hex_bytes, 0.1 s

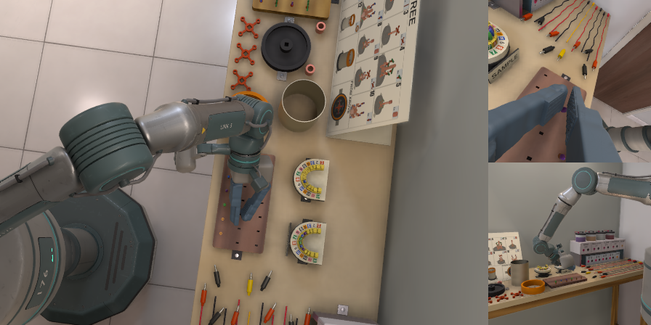R 3 1223 37, -9 61 -79, -98 -19 -3, 6. Base. Camera 1301, 1 99 13, 100 -1 0

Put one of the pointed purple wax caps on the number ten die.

8306EF78189A82177CEC0800800800
